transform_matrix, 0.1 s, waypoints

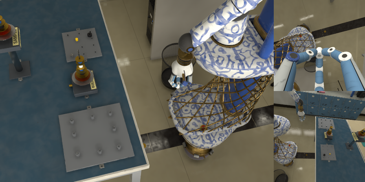R 358 192 915, 1 0 -100, 72 -69 0, 13, tips 0 -14 146, 13 7 146, -13 7 146. Base. Camera 769 948 2028, -16 -55 -82, -97 24 3
matrix: 0.692 0.722 0.008 0.358 0.722 -0.692 0.005 0.192 0.009 0.002 -1.000 0.915; gripper: 0.013; thumb: 0.000 -0.014 0.146; index: 0.013 0.007 0.146; middle: -0.013 0.007 0.146
base: 0.000 0.000 0.000

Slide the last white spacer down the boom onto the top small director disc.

matrix: 0.451 0.893 0.006 0.378 0.893 -0.451 0.006 0.187 0.008 0.003 -1.000 0.955; gripper: 0.000; thumb: 0.001 -0.007 0.144; index: 0.006 0.002 0.142; middle: -0.007 0.003 0.142
base: -0.001 0.000 0.000
